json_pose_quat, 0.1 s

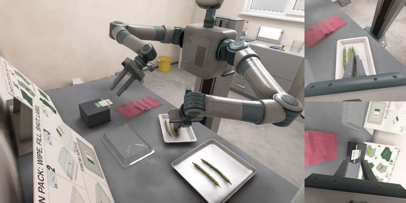R 688 4 124, 77 1 -64, 64 1 77, 45. L 520 294 24, -28 -51 -82, -88 48 0, 9. Base. Camera 1045 778 567, -52 -68 -51, -81 59 4
{"right": {"position": [0.688, 0.004, 0.124], "rotation": [0.297, 0.637, 0.644, 0.302], "gripper": 0.045}, "left": {"position": [0.520, 0.294, 0.024], "rotation": [0.261, 0.487, -0.819, 0.153], "gripper": 0.009}, "base": [0.000, 0.000, 0.000]}

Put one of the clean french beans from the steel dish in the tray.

{"right": {"position": [0.689, 0.004, 0.124]}, "left": {"position": [0.522, 0.292, 0.024], "rotation": [0.259, 0.487, -0.820, 0.153], "gripper": 0.008}}
